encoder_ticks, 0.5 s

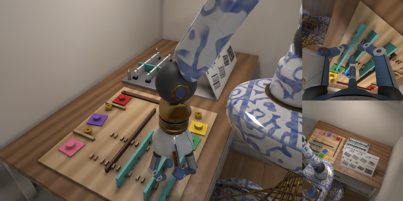R joints -70 36 -18 117 22 30 35, 293 334 72, 0 1 -100, 100 2 0, 29, tips 0 -22 146, 20 11 147, -20 11 147. Torso joints 575. Base. Camera 170 639 522, 40 -70 -59, -87 -48 -2
1255,2458,1846,3381,2298,2386,2446,29,0,-22,146,20,11,147,-20,11,147,575,0,0,2048

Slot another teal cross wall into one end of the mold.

1274,2498,1870,3374,2314,2351,2431,28,0,-23,146,20,11,147,-20,11,146,575,0,0,2048
